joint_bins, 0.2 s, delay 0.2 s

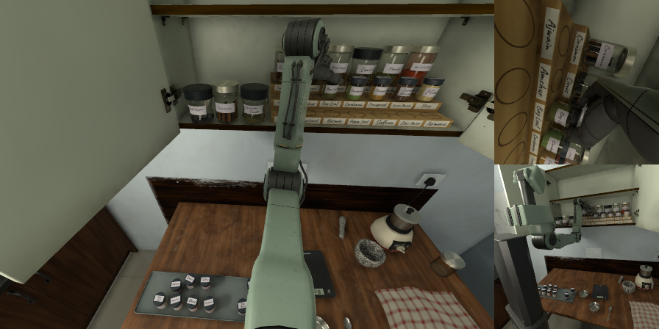R joints -13 74 93 -22 -98 -69, 805 41 861, 59 -69 -42, 76 64 1, 25, tips 19 26 148, 20 86 150, 8 54 76, -13 52 67. Torso joints 771. Base. Head 24 38. Camera 109 35 1004, 72 32 -62, 40 -92 0

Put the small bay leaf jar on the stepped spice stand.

128 128 128 128 128 128 56 127 123 129 127 134 129 128 128 128 128 128 128 128 128 128 128 128 128
